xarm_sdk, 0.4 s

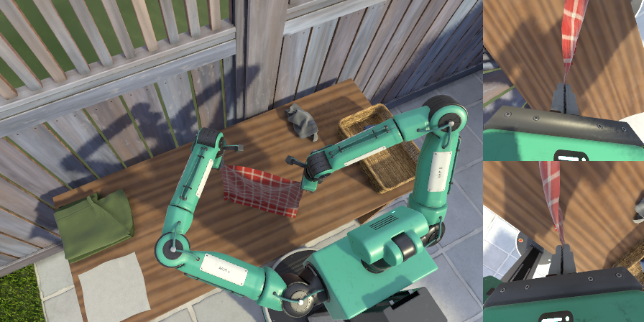R 400 12 1133, 11 4 -99, 77 -64 6, 2. L 609 262 1134, -2 -13 -99, -77 64 -7, 2. Base. Camera 75 438 2326, 39 -19 -90, -43 -90 1
right.set_servo_cartesian([399.7, 11.7, 1133.2, 176.6, -5.5, 50.5])
right.set_gripper_position(14)
left.set_servo_cartesian([608.6, 262.0, 1133.6, -176.2, -6.3, -130.2])
left.set_gripper_position(13)
base.move(0.0, 0.0, 0.0)

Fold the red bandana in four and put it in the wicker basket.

right.set_servo_cartesian([425.2, -9.7, 1100.3, 178.2, -5.5, 49.9])
right.set_gripper_position(2)
left.set_servo_cartesian([634.6, 240.6, 1101.5, -177.8, -6.3, -130.0])
left.set_gripper_position(4)
base.move(0.0, -0.1, 0.0)
